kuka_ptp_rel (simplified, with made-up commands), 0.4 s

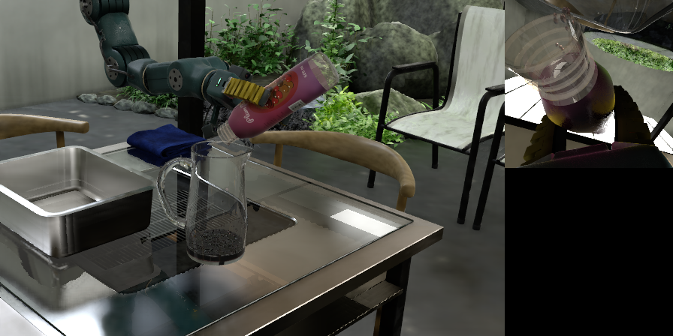R joints 1 -2 24 82 1 -17 144, 607 -71 303, 100 -1 -4, -1 82 -57, 61. Torso joints 347. Camera 1356 -920 605, -64 68 -34, 72 70 4

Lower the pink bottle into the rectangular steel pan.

PTP_REL {A1 -0.09, A2 -0.46, A3 0.61, A4 0.67, A5 0.54, A6 -1.59, A7 -4.73}
GRIP(57.5)
